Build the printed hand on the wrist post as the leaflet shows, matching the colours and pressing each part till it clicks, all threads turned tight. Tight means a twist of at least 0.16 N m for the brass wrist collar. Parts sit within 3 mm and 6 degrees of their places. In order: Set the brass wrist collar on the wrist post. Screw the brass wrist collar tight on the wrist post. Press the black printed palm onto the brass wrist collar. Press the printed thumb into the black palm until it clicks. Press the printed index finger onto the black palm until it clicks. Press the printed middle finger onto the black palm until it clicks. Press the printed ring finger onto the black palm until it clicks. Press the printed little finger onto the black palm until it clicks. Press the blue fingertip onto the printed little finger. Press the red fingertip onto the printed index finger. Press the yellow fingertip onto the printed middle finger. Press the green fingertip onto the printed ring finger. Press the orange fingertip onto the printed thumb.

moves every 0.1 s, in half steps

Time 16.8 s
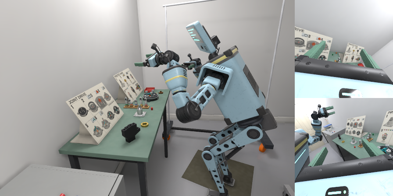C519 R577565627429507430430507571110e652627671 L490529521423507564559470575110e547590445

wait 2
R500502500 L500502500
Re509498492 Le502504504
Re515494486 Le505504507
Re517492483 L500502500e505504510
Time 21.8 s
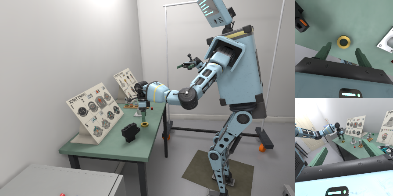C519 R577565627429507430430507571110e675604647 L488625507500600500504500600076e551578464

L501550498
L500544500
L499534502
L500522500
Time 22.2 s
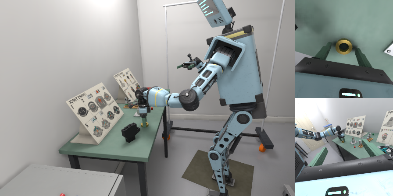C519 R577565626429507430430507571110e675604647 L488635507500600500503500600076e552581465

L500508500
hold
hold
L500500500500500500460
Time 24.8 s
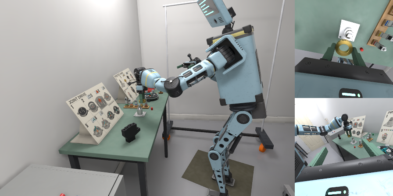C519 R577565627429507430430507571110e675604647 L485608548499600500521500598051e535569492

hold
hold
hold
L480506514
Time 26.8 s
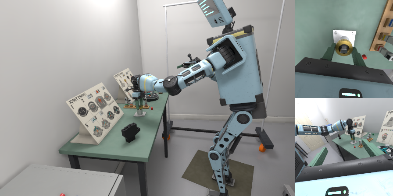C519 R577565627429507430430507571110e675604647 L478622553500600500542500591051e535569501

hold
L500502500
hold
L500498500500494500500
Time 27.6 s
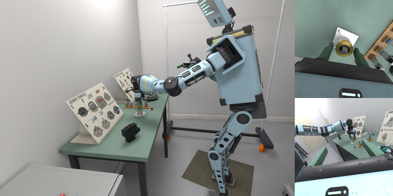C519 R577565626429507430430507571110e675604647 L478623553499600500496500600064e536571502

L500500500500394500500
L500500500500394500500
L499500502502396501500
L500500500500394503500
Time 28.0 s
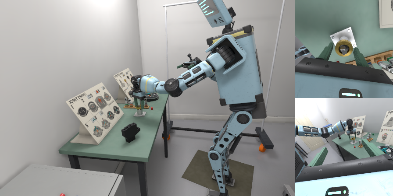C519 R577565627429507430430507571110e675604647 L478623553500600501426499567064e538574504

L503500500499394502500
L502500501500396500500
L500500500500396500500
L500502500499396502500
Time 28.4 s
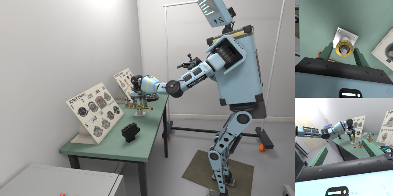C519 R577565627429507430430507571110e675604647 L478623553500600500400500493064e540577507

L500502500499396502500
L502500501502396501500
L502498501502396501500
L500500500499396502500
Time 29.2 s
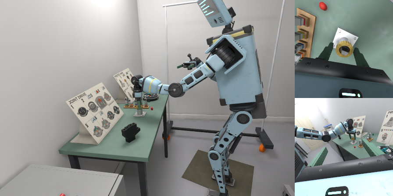C519 R577565627429507430430507571110e675604647 L478623553499600500509500400064e545582517

L500500500500396500500
L502500501499396502500
L502500501499396502500
L500500500500394503500
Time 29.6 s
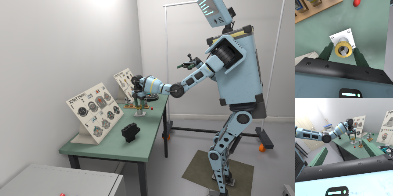C519 R577565627429507430430507571110e675604647 L478623553500600500577500436064e547583522

L499500502500396503500
L500500500499396502500
L500498500500396500500
L499498502500396503500
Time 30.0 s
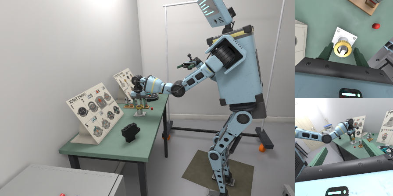C519 R577565627429507430430507571110e675604647 L478623553500600500599500510064e550583528

L499500502499394502500
L502500501499402502500
L502500501499434502500
L500500500500468500460
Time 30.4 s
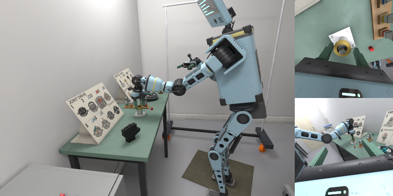C519 R577565627429507430430507571110e675604647 L478623553500600500571500571064e552582534

L500500500500490500460
L500500500500498500460
L506500505500502500490
L506500505500502500490
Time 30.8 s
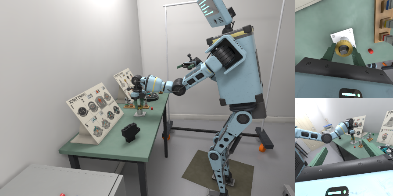C519 R576565626429507430430507571110e675604647 L477623552499600500567501574050e551581534

L506500505500502500490
hold
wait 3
L506500505501546498500
L506500505500590497500e491508474
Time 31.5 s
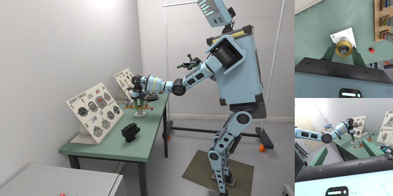C519 R576565626429507430430507571110e675604647 L477623552499600500576501565050e551582533

L506500505500606497500e489506470
L506500505500608497500e491504471
L505502504500608497500
L505502504500608497500
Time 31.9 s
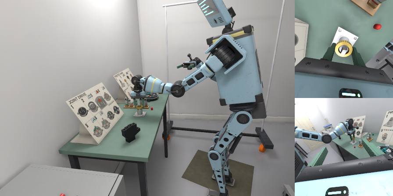C519 R577565626429507430430507571110e675604647 L477623553499600500600501492050e549583526

L506502502501608496500
L504502501501608496500
L504502501498608496500
L503502503498608496500
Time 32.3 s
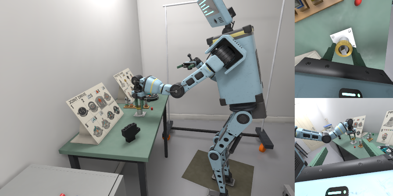C519 R577565626429507430430507571110e675604647 L478623553498600501564502423050e547583520

L503502503498606496500
L503502503497606497500
L502502501497606497500
L502502501497606497500
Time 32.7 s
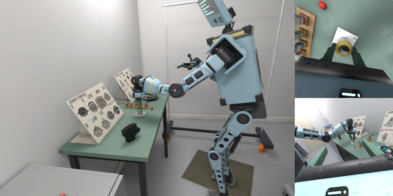C519 R577565626429507430430507571110e675604647 L478623553499600501489501401050e544582515

L502502501497606497500
L502502501497606497500
L502502501498606499500
L502502501498606499500
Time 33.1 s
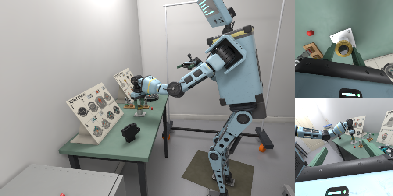C519 R577565626429507430430507571110e675604647 L478623553500600501421500438050e542579511

L503502503498606499500
L503502503498606499500
L503502503498606499500
L503502503498604499500
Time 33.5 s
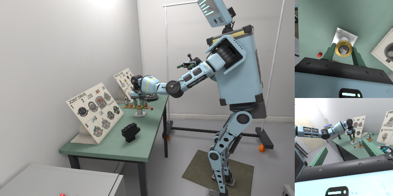C519 R577565626429507430430507571110e675604647 L478623553499600500401499514050e539576507

L503502503498604499500
L503502503498606499500
L503502503498606496500
L503502500497604497500
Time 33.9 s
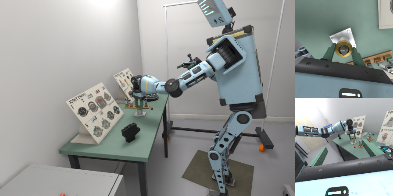C519 R577565626429507430430507571110e675604647 L478623553499600501440499580050e537574504

L503502500497606497500
L503502500497606497500
L503502500497604497500
L503502500496598499500
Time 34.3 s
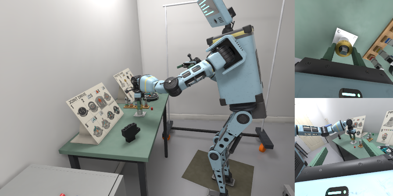C519 R577565626429507430430507571110e675604647 L478623553499600502516498599050e536571501

L503502500496566499500
L501502498496532499514
hold
L501500498497502500500
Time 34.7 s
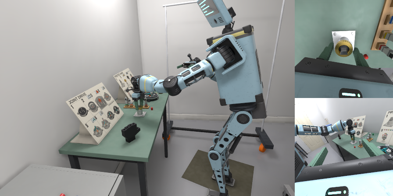C519 R577565627429507430430507571110e675604647 L478624553500600501546500589064e535570501

hold
hold
hold
hold
L500500500500456500500
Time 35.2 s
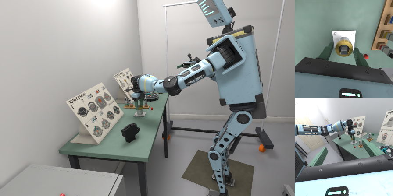C519 R577565626429507430430507571110e675604647 L478624553500600500546500589064e535569501

L500500500502412501500
L502502501502396501500
L502500501500396500500
L500500500499394502500
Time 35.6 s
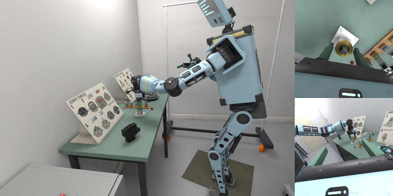C519 R577565626429507430430507571110e675604647 L478623553500600501477499597064e536572503

L500500500499394502500
L502500501502394501500
L500500500502396501500
L500502500500396500500
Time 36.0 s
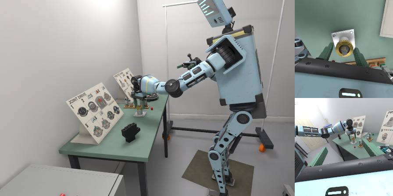C519 R577565626429507430430507571110e675604647 L478623553500600501414499551064e538575505

L500500500499394502500
L502500501499396502500
L502500501500396500500
L500502500500396500500
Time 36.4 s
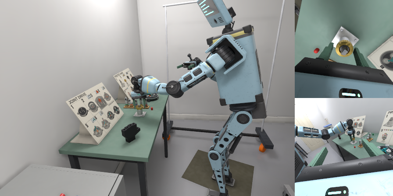C519 R577565627429507430430507571110e675604647 L478623553500600500403500474064e540578509

L500500500499394502500
L502500501500396503500
L502500501500396503500
L502502501500396500500
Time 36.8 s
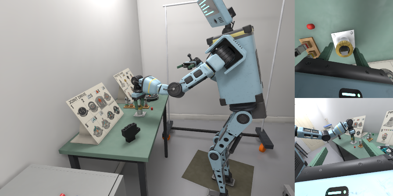C519 R577565626429507430430507571110e675604647 L478623553499600500451500413064e543580513

L500500500500396500500
L500500500499396502500
L499500502500394503500
L500500500500394503500
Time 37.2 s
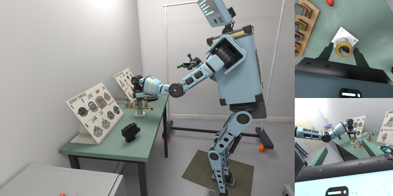C519 R577565626429507430430507571110e675604647 L478624553500600500528500404064e545582518

L502500501500396500500
L502500501500396500500
L499500502499396502500
L500500500499396502500
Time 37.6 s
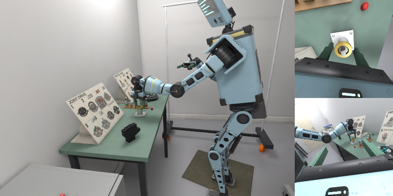C519 R577565626429507430430507571110e675604647 L478624553500600500588500453064e548583524

L502498501500396503500
L499498502500396503500
L499500502499396502500e507498522
L500500500499396502500
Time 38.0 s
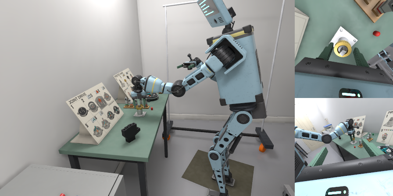C519 R577565626429507430430507571110e675604647 L478623553500600500595500530064e550583529

L500500500499402502500
L499498502500434500500
L502500501500468500500
hold
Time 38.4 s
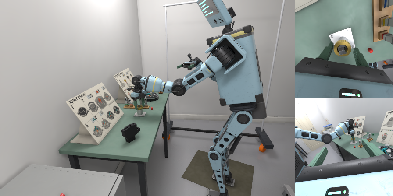C519 R577565627429507430430507571110e675604647 L478623553500600500568500573064e551582533

hold
hold
L500500500500500500460
L500500500500500500460
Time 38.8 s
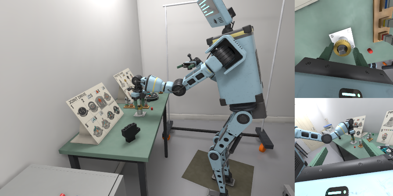C519 R577565627429507430430507571110e675604647 L478623553499600500567501574055e551582533

L500500500500500500460
L505500507500502500460
L505500507500500500490
L505500507501500498490
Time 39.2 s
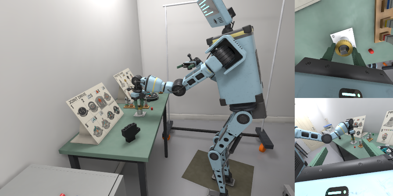C519 R576565626429507430430507571110e675604647 L477623552499600500567501574051e551582533

L505500507501502498490
hold
hold
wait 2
L505500507501544498500
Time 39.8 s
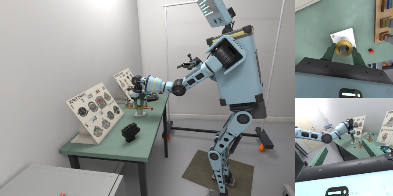C519 R576565626429507430430507571110e675604647 L477623552499600500567501574051e551582533

L505500507501588498500
L505500507500606497500
L505502507500608497500
L505502507500608497500
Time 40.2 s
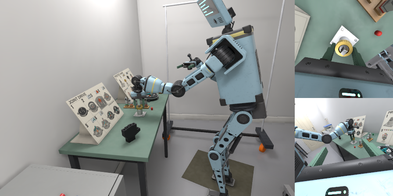C519 R576565626429507430430507571110e675604647 L477623552499600499599501511051e550583528

L505502507501606496500e488500468
L506502505501606496500
L506502505501608496500
L505502504500608494500
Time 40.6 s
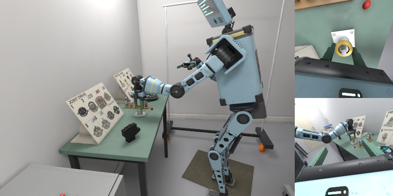C519 R576565626429507430430507571110e675604647 L477623553498600500578501437051e547583521

L505502504500608494500
L505502504500608494500
L505502504498608496500
L503502503498606496500
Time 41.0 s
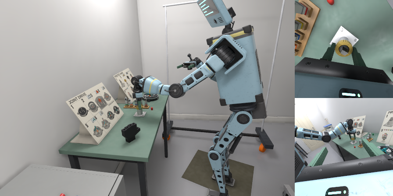C519 R577565626429507430430507571110e675604647 L477624553499600501509501400051e545582516

L503502503498606496500
L503502503498608499500
L503502503498606499500
L503502503498606499500
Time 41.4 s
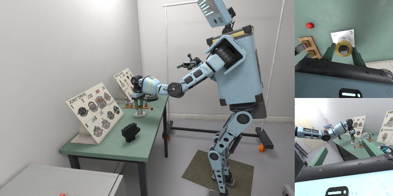C519 R577565626429507430430507571110e675604647 L478624553499600501436500424051e542580511

L503502503498608499500
L502502501498608499500
L503502500498606499500
L503502500498606499500
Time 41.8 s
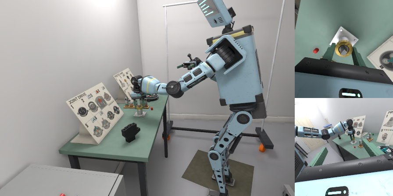C519 R577565626429507430430507571110e675604647 L478624553499600501400499493051e540577507

L502502501498606499500
L502502501498606499500
L503502500500604497500
L503502500498604496500
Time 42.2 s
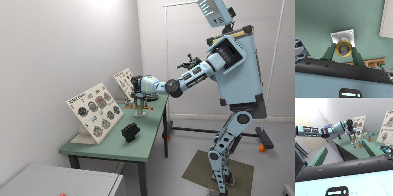C519 R577565626429507430430507571110e675604647 L478624553499600501426499567051e538575504

L503502500497604497500
L501502498497606497500
L501502498497606497500
L501500498497606497500
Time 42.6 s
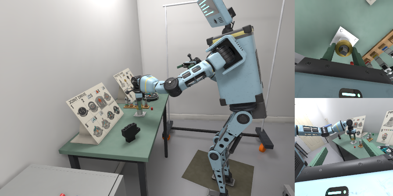C519 R577565626429507430430507571110e675604647 L478624553499600501496499600051e536572502

L501500498497598497500
L501500498498566499500
L500500500498532499513
hold
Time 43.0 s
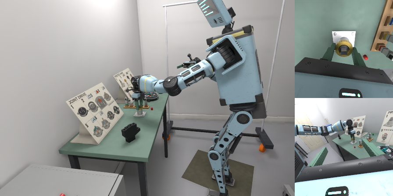C519 R577565627429507430430507571110e675604647 L478624553500600501546499589052e535570501

hold
hold
hold
hold
L500500500499456502500
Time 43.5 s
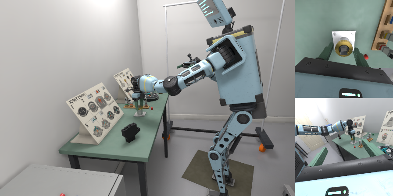C519 R577565626429507430430507571110e675604647 L478624553500600500546500589064e535570501

L500500500499412502500
L502502501502396501500
L500500500502396501500
L500500500500396500500
